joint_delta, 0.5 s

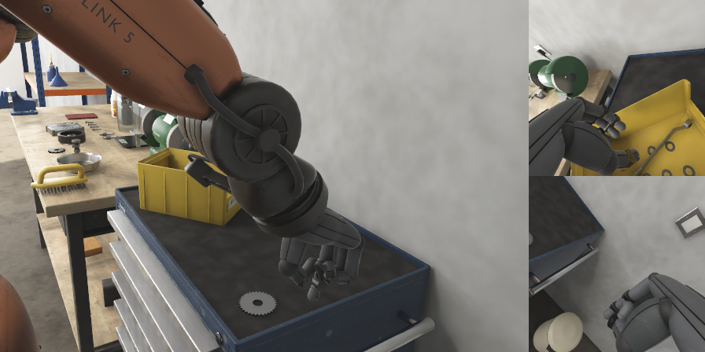R joints 1 2 -15 125 -22 13 -4, 432 -297 202, 0 0 -100, 100 2 0, 0, tips 17 37 67, 15 40 104, 5 37 62, -8 34 56. L joints 18 37 9 77 -53 45 76, 606 361 161, 6 -25 -97, -54 -82 18, 26, tips 12 -20 105, 17 -59 105, 3 -59 106, -11 -59 102. Torso joints 230. Camera 181 -562 455, 53 78 -34, 84 -54 6

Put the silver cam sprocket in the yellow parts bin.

Rt500500500i500501500m500500500r500500500 L500501500499500500500530t501529499i496470498m501521462r502527462
